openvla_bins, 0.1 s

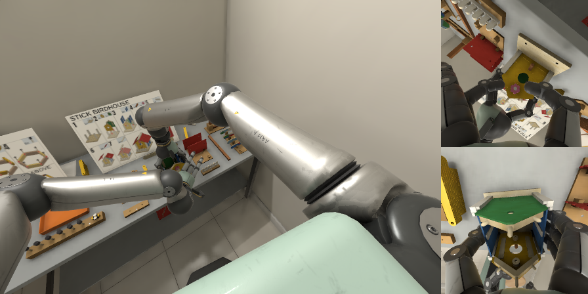R -234 83 755, 0 67 74, 73 -51 46, 89, tips 0 -55 145, 23 51 147, 0 52 147, -23 51 147. L -164 117 694, -19 -20 96, -63 78 4, 29, tips 0 24 129, 23 -100 131, 0 -23 131, -23 -101 131. Base. Camera 682, 0 -67 -74

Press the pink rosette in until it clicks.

128 128 128 128 128 128 151 128 124 129 128 133 128 128 132 130 128 132 128 127 138 117 119 138 116 60 128 128 128 128 128 128 128 128 128 128 128 128 128 128 128
